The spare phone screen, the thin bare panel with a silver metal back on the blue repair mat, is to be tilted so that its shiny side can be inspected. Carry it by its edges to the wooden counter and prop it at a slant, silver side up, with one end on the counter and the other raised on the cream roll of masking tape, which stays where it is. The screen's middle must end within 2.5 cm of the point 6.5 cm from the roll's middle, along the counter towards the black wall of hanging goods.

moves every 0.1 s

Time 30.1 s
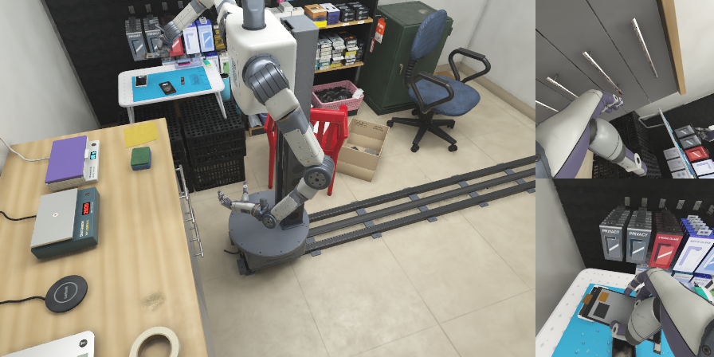C545 R348704688445582487481503598032t516515623i516578621m507545563r490543556l478542551e446617663 L463765493462489592592486536096t515512623i521394624m504394625r487393622l472396602e546700454

R493472446499503501500t501508499
R493472447500503501500
R494472448500502501500
R494472448500502501500t501508499
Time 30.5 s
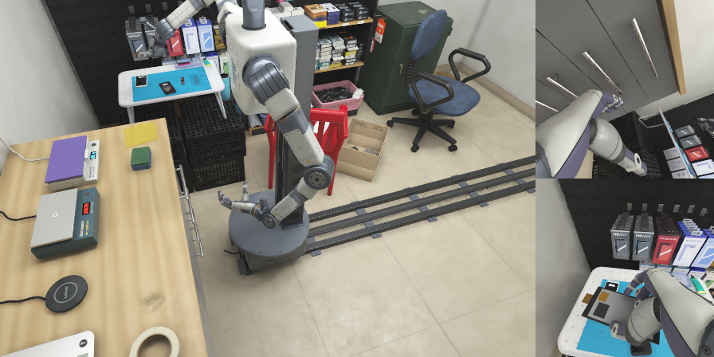C545 R346693668443581489484502599032t517515623i516578621m507545563r490543556l478542551e448614663 L463765493462489592592486536096t515512623i521394624m504394625r487393622l472396602e546700454

R493472447499502501500
R494475451499502501500
R494477456499502501500i500493499
R496482465500502501500
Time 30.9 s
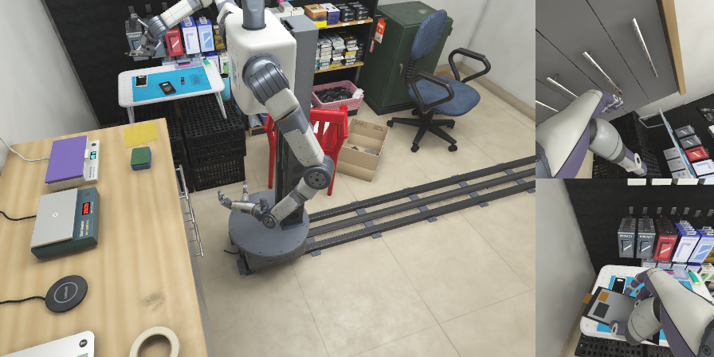C545 R344684650442581491488503599032t517515623i516578621m507545563r490543556l478542551e446618663 L463765493462489592592486536096t515512623i521394624m504394625r487393622l472396602e546700454

R496486473
R498491484
R499497493
Rt500508499
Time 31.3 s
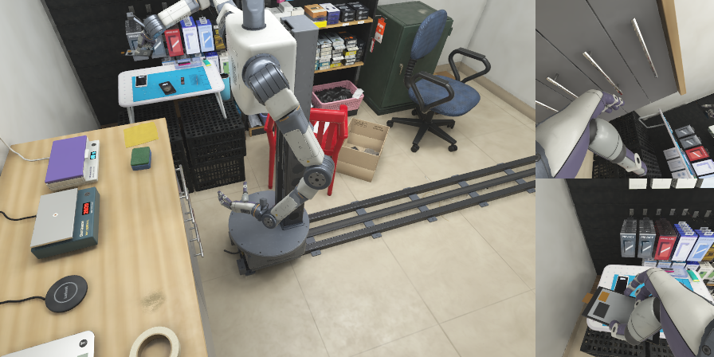C545 R343681644441580491488502599032t517515623i515578621m507545563r490543556l478542551e444621662 L463765493462489592592486536096t515512623i521394624m504394625r487393622l472396602e546700454

hold
R500500501
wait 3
Rt499508499
hold
hold
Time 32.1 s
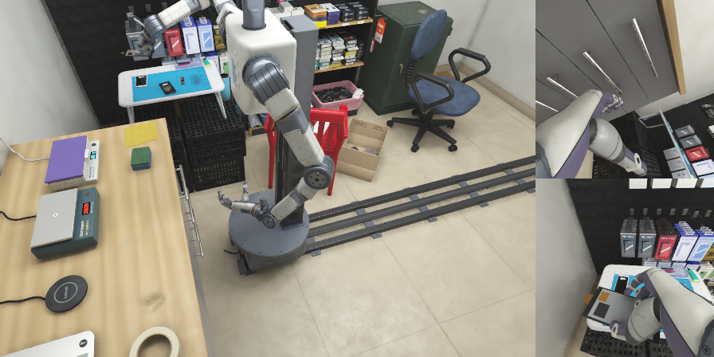C545 R343681644441580491488503599032t517515623i515578621m507545563r490543556l478542551e444621662 L463765493462489592592486536096t515512623i521394624m504394625r487393622l472396602e546700454

Rt500508499 B500500501
B500500505
B500500511
B500500518
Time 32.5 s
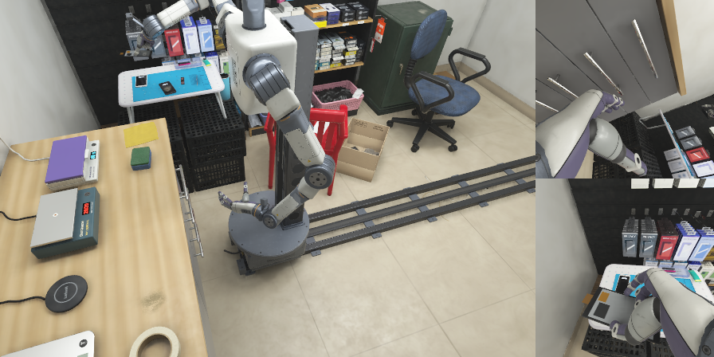C545 R341681642441580490487503599032t516515623i515578621m507545563r490543556l478542551e442621662 L464765492461489591592486538096t515512623i521394624m504394625r487393622l472396602e547700455

R499500500 B500500525
B500500531
R500500500 B500500537
B500500542
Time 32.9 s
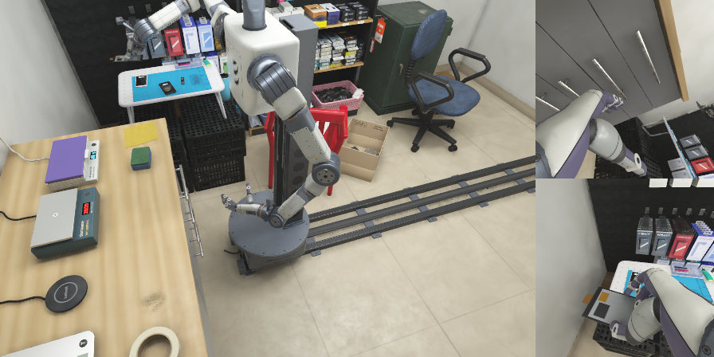C545 R333681628442580485478503598032t516515623i515578621m507545563r490543556l478542551e431621656 L468765489453489588588486545096t515512623i521394624m504394625r487393622l472396602e553700459

B500500548
B500500554
B500500559
B500500563
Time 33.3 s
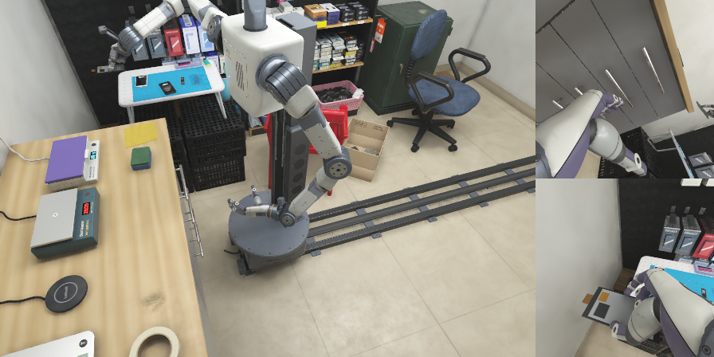C545 R320681601445580477464503593032t516515623i515578621m507545563r490543556l478542551e413621644 L475765484440489579580486558096t515512623i521394624m504394625r487393622l472396602e564700468

B500500568
B500500572
B500500576
B500500580
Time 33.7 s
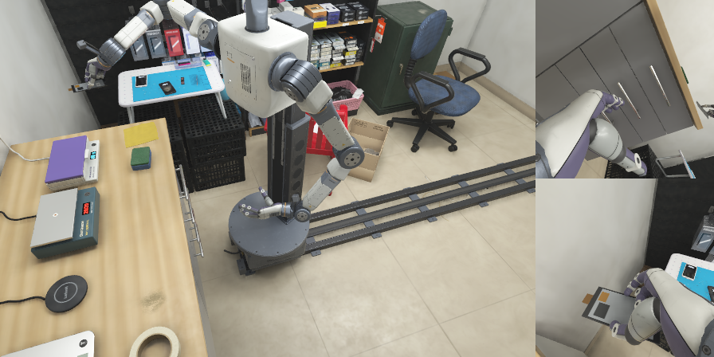C545 R310681562451580466446503584032t516515623i515578621m507545563r490543556l478542551e393621623 L485765480425489566566486573096t515512623i521394624m504394625r487393622l472396602e576700482

B500500583
B500500585
B500500587
B500500587
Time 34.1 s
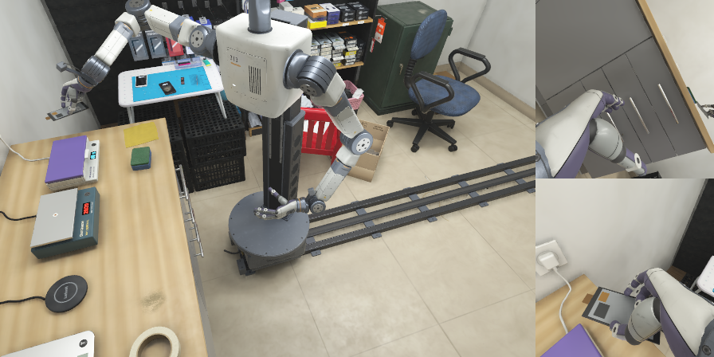C545 R309681514461580455427503568032t516515623i515578621m507545563r490543556l478542551e374621594 L499765477412489545547486587096t515512623i521394624m504394625r487393622l472396602e587700501

B500500588
B500500589
B500500589
B500500589
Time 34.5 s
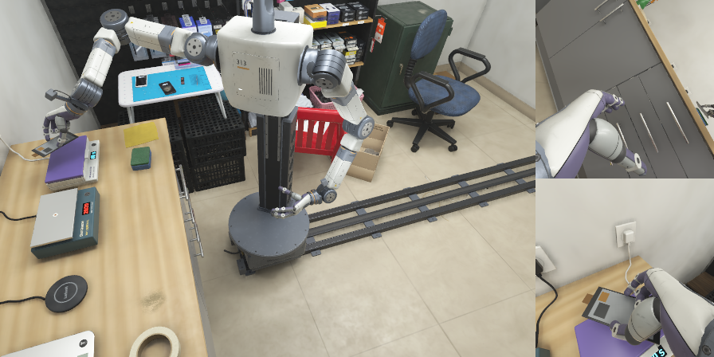C545 R320681466474580447412503547032t516515623i515578621m507545563r490543556l478542551e363621559 L513765478403489521523486596096t515512623i521394624m504394625r487393622l472396602e592700524

B500500588
B500500586
B500500584
R500500500499500500500 B500500583
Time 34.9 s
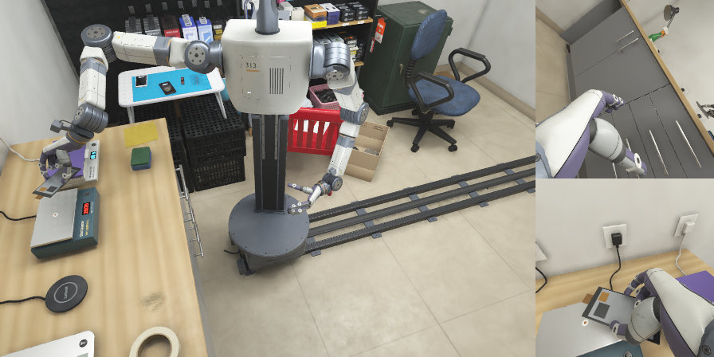C545 R343681422488580442403503524032t516515623i515578621m507545563r490543556l478542551e361621523 L527765483401489496498486599096t515512623i521394624m504394625r487393622l472396602e592700547

B500500579
B500500577
B500500571
B500500568
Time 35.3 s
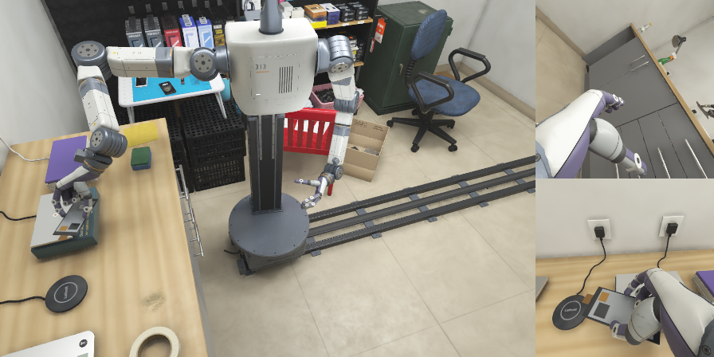C545 R372681389501580440400503502032t516515623i515578621m507545563r490543556l478542551e367621492 L537765489404489474476486596096t515512623i521394624m504394625r487393622l472396602e586700566

B500500563
B500500560
B500500554
B500500548
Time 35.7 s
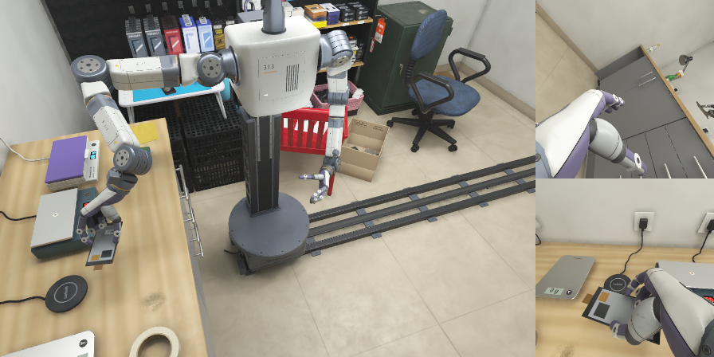C545 R399681369512580441401503484032t516515623i515578621m507545563r490543556l478542551e376621469 L544765496410489458460486590096t515512623i521394624m504394625r487393622l472396602e579700580

B500500543
B500500537
B500500531
B500500524
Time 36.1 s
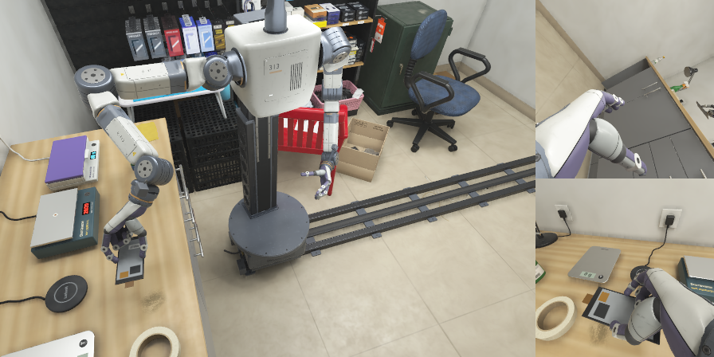C545 R418681359518580443404503473032t516515623i515578621m507545563r490543556l478542551e384621455 L548765501415489448450486585096t515512623i521394624m504394625r487393622l472396602e574700588

B500500518
B500500511
B500500505
hold
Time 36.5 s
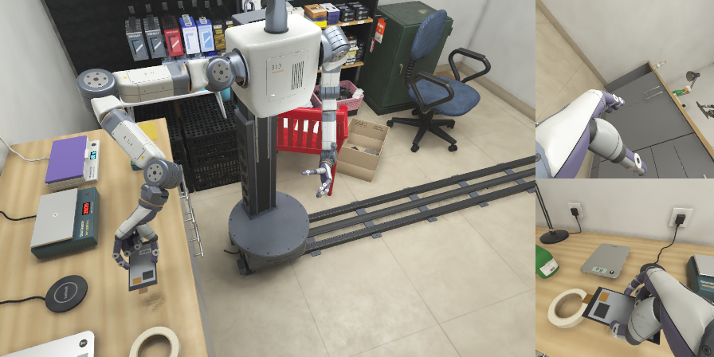C545 R424681356520580444405503470032t516515623i515578621m507545563r490543556l478542551e387621451 L550765503417489445447486583096t515512623i521394624m504394625r487393622l472396602e572700591

hold
R503506490497500499500
R506513478493500498500
R509521465490500497500
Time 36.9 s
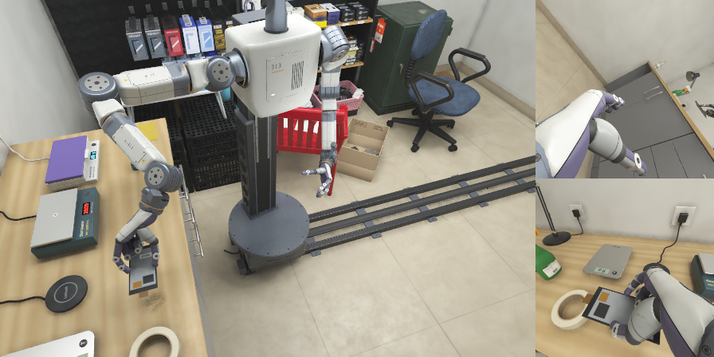C545 R425683352521577440405503469032t516515623i515578621m507545563r490543556l478542551e387625449 L549765503417489445447486583096t515512623i521394624m504394625r487393622l472396602e572700591

R510524459488500496500
R510527459488500496500
R509529462489500496500
R508530471492500497500
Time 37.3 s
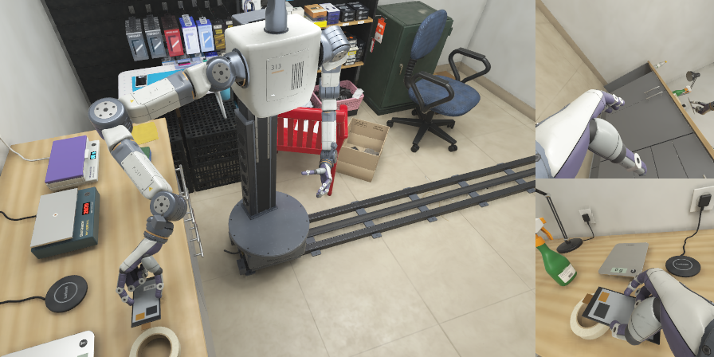C545 R429692336525567430405503469032t516515623i515578621m507545563r490543556l478542551e393640441 L549765503417489445447486583096t515512623i521394624m504394625r487393622l472396602e572700591

R506530480
R503525490498501500500
R501520497
R500515500
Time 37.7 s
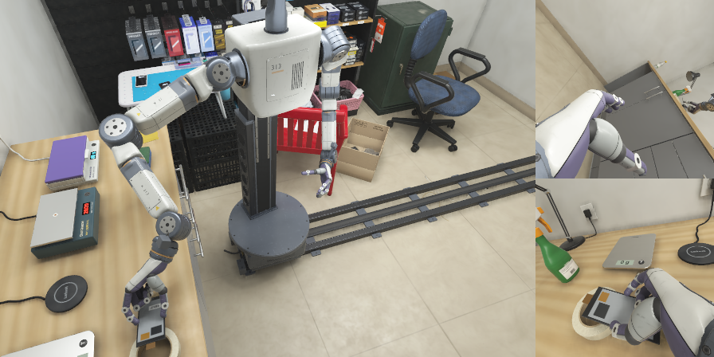C545 R431702331526564427405503469032t516515623i515578621m507545563r490543556l478542551e397649438 L549765503417489445447486583096t515512623i521394624m504394625r487393622l472396602e572700591

R499512501
R500509500
R500506500
R500503500
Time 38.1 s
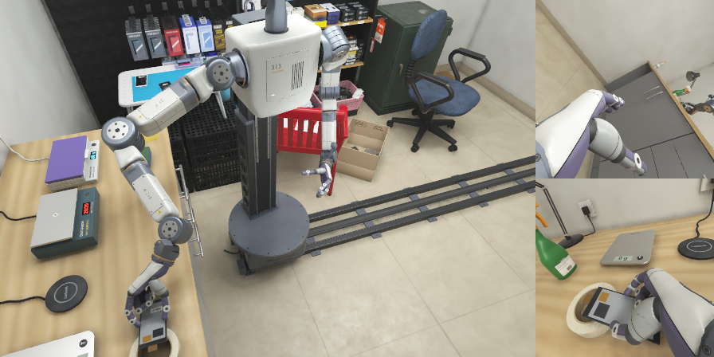C545 R430706331525563427405503469032t516515623i515578621m507545563r490543556l478542551e398651438 L549765503417489445447486583096t515512623i521394624m504394625r487393622l472396602e572700591

hold
hold
hold
Rt498504500i501496500
R500500500t499500500i499500500
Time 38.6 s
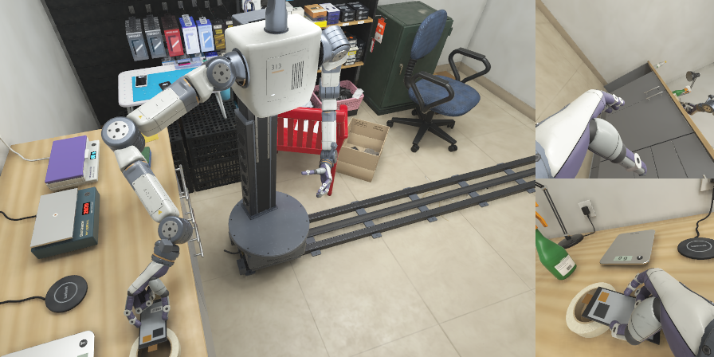C545 R430706331525563427405503469032t517515623i516578621m507545563r490543556l478542551e398651438 L549765503417489445447486583096t515512623i521394624m504394625r487393622l472396602e572700591

Rt500498501i500502504
R500499500t500496501i500501504
R500498500t500488502i500513505m500499503r500499502l500499501
R500497500t499482501i500516502m500499506r500497503l501497503
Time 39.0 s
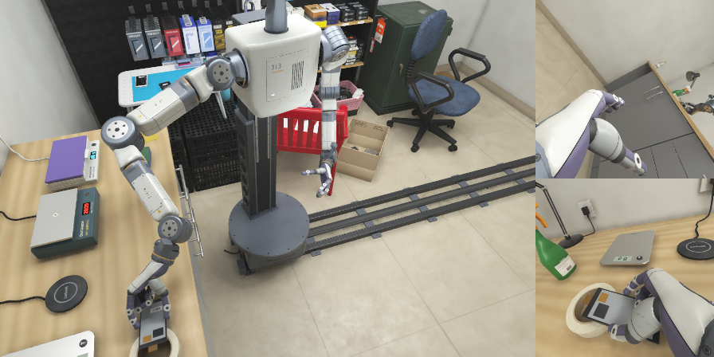C545 R430706331525564427405503469043t517507625i515586627m507544565r490542557l478541551e398650438 L549765503417489445447486583096t515512623i521394624m504394625r487393622l472396602e572700591

R500495501t499484500i500517500r500498506l500499504
R500493502t499493500i500507499m500500506r500499504l501498505
R499488504t499499500m500500505r500500503l501499506
R499483506m500500505r500500502l501499504
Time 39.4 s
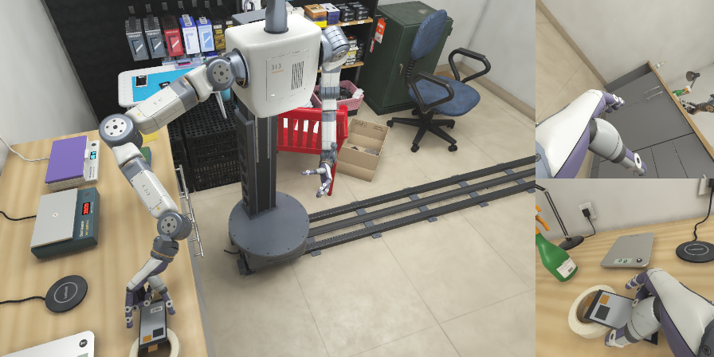C545 R430702332525563427405503469059t515497625i515597626m507544572r490540562l479539557e397649439 L549765503417489445447486583096t515512623i521394624m504394625r487393622l472396602e572700591

R501474510501500500500r500500502
R504468515503500501500r500500502l500500501
R511460521506500502500r500500502l500500501
R517458527508500502500r500500502
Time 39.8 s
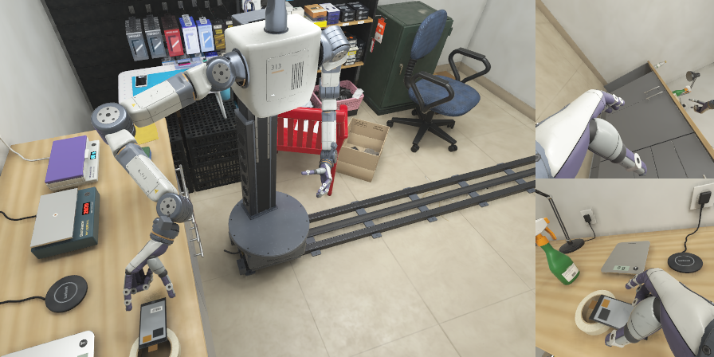C545 R433689339524567430405503470059t515497625i515597626m507544574r490540564l478539559e393641441 L549765503417489445447486583096t515512623i521394624m504394625r487393622l472396602e572700591

R520460528508499502500r500500502
R519466526508499503500
R516472521507500503500
R512480516506500502500
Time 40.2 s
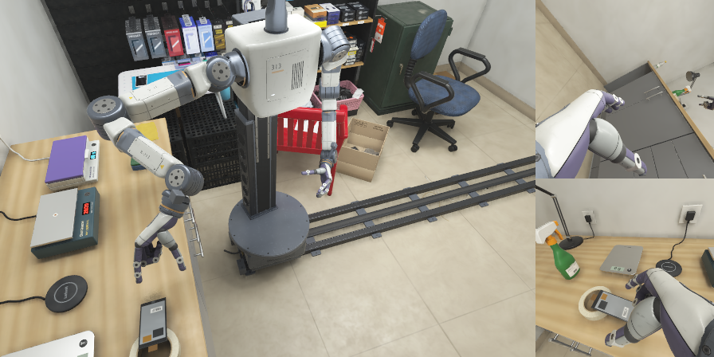C545 R439677349522575437405502470059t515497625i515597626m507544574r490540566l478539559e392636442 L549765503417489445447486583096t515512623i521394624m504394625r487393622l472396602e572700591

R507488509
hold
hold
hold
hold
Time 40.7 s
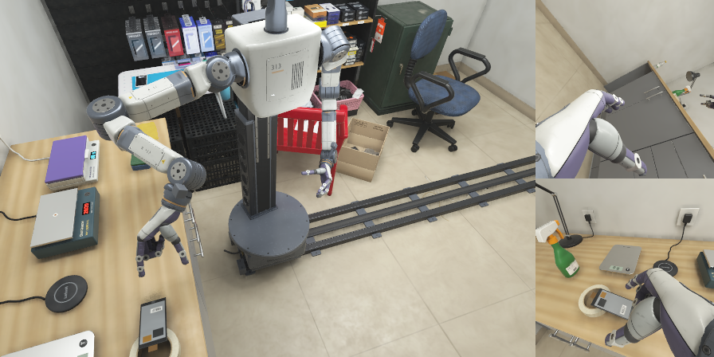C545 R440675350522576439405503469059t515497625i515597626m507544574r490540566l478539559e392636442 L549765503417489445447486583096t515512623i521394624m504394625r487393622l472396602e572700591

hold
R501500500
R502500500
hold
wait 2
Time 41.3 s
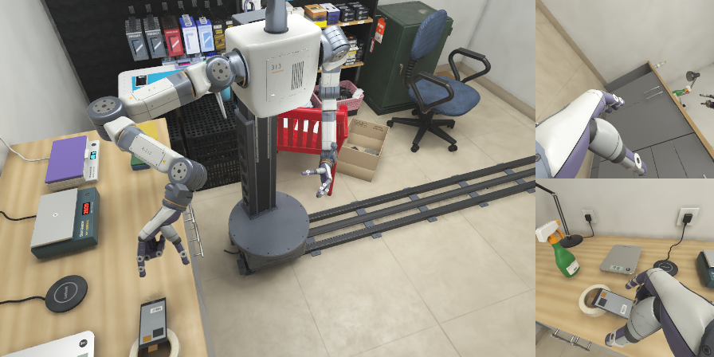C545 R441675350522576439405503470059t515497625i515597626m507544574r490540566l478539559e392636441 L549765503417489445447486583096t515512623i521394624m504394625r487393622l472396602e572700591

hold
hold
hold
hold
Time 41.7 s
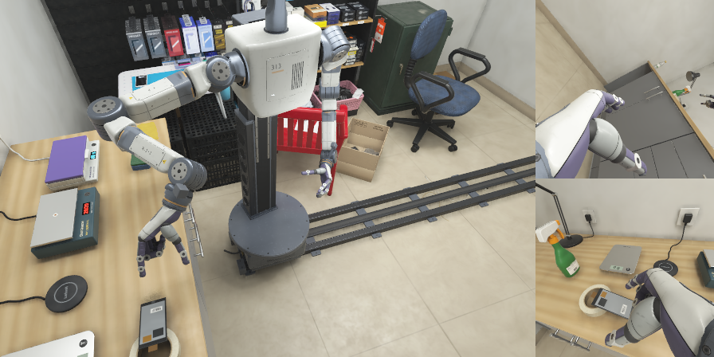C545 R441675350522576439405503470059t515497625i515597626m507544574r490540566l478539559e392636441 L549765503417489445447486583096t515512623i521394624m504394625r487393622l472396602e572700591

hold
hold
hold
hold
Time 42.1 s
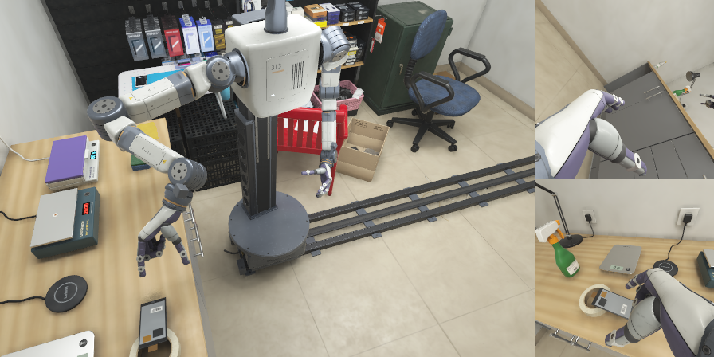C545 R441675350522576439405503469059t515497625i515597626m507544574r490540566l478539559e392636441 L549765503417489445447486583096t515512623i521394624m504394625r487393622l472396602e572700591

done
